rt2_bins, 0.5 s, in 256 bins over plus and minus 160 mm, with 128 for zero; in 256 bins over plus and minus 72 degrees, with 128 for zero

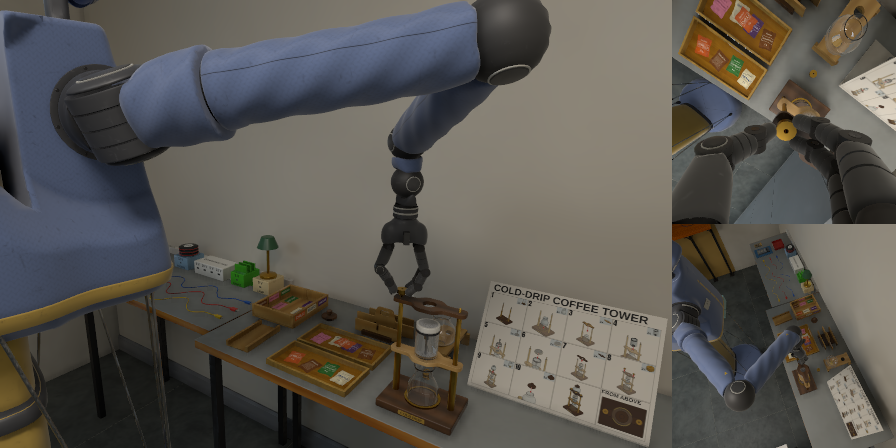R 659 -359 316, 1 0 -100, 69 -72 1, 17, tips 0 -21 177, 15 20 178, -15 18 178. Base. Camera -183 -968 735, 68 69 -25, 71 -70 2

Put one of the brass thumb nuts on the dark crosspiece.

0 128 128 125 128 128 128 252 128 129 127 128 127 127 128 128 128 128 128 128
